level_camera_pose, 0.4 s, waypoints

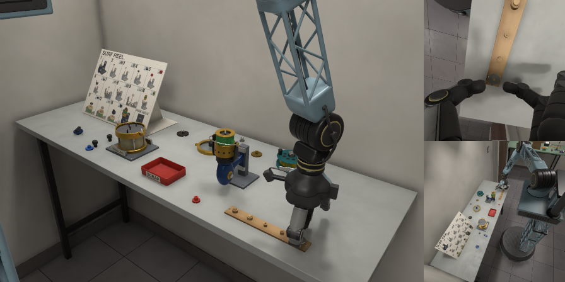R 211 584 696, -1 100 0, 47 0 88, 32, tips 0 -29 158, 30 125 157, 0 27 160, -30 122 160. Base. Camera 619, 0 44 90, 100 0 0
R553646424499600500547500588032t500500500i500500500m500500500r500500500 B500500500

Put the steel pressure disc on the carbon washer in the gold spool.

R553651424499600500547500588033t500499500i500500501r500503497
